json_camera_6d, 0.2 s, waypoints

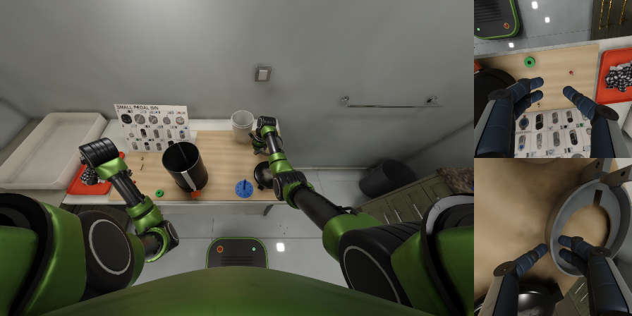R 152 -51 985, 24 29 93, 67 -74 6, 16, tips 0 -17 146, 12 17 147, -12 16 146. L -501 75 685, -5 48 87, -98 -21 5, 30, tips 0 24 145, 12 -23 146, -12 -23 147. Base. Head 0 58. Camera 1702, 0 -53 -85
{"right": {"position": [0.152, -0.051, 0.985], "rotation": [-0.702, -0.606, 0.373, 0.670, -0.740, 0.060], "gripper": 0.016, "thumb": [0.000, -0.017, 0.146], "index": [0.012, 0.017, 0.147], "middle": [-0.012, 0.016, 0.146]}, "left": {"position": [-0.501, 0.075, 0.685], "rotation": [-0.208, 0.852, -0.481, -0.977, -0.208, 0.054], "gripper": 0.030, "thumb": [0.000, 0.024, 0.145], "index": [0.012, -0.023, 0.146], "middle": [-0.012, -0.023, 0.147]}, "base": [0.000, 0.000, 0.000], "head": [0.000, 1.012]}

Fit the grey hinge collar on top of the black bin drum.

{"right": {"position": [0.151, -0.050, 0.987], "rotation": [-0.703, -0.606, 0.372, 0.670, -0.740, 0.061], "gripper": 0.017, "thumb": [0.000, -0.016, 0.145], "index": [0.012, 0.016, 0.147], "middle": [-0.012, 0.017, 0.146]}, "left": {"position": [-0.500, 0.075, 0.685], "rotation": [-0.216, 0.849, -0.482, -0.975, -0.217, 0.055], "gripper": 0.030, "thumb": [0.000, 0.024, 0.145], "index": [0.012, -0.024, 0.146], "middle": [-0.012, -0.023, 0.147]}, "base": [0.000, 0.000, 0.000], "head": [0.000, 1.012]}
